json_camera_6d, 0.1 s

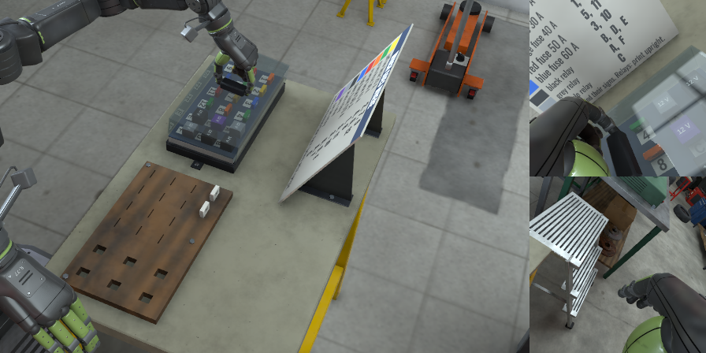R -285 203 952, -7 68 73, 89 37 -25, 96, tips 15 -12 123, 21 106 124, 4 106 125, -13 107 122, -28 104 102. L -71 -210 1605, -16 63 76, -91 -40 14, 35, tips 16 -13 124, 16 -81 126, 6 -45 63, -10 -43 56, -22 -41 51. Camera 1138, 7 -67 -73
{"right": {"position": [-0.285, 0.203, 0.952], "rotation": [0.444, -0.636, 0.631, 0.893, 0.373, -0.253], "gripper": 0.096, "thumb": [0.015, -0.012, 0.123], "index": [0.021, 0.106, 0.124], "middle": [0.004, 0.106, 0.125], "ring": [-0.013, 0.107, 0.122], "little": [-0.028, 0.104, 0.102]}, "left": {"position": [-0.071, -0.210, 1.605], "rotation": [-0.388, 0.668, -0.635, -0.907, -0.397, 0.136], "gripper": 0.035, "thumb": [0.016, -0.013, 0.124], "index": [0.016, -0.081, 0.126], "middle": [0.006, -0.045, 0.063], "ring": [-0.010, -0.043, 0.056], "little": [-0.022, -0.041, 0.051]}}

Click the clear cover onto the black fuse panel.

{"right": {"position": [-0.285, 0.203, 0.951], "rotation": [0.445, -0.637, 0.630, 0.893, 0.373, -0.253], "gripper": 0.096, "thumb": [0.015, -0.012, 0.123], "index": [0.021, 0.106, 0.124], "middle": [0.004, 0.106, 0.125], "ring": [-0.013, 0.107, 0.122], "little": [-0.028, 0.104, 0.102]}, "left": {"position": [-0.076, -0.210, 1.608], "rotation": [-0.387, 0.668, -0.635, -0.909, -0.392, 0.142], "gripper": 0.020, "thumb": [0.018, -0.043, 0.118], "index": [0.018, -0.051, 0.119], "middle": [0.006, -0.044, 0.063], "ring": [-0.010, -0.043, 0.056], "little": [-0.021, -0.041, 0.052]}}
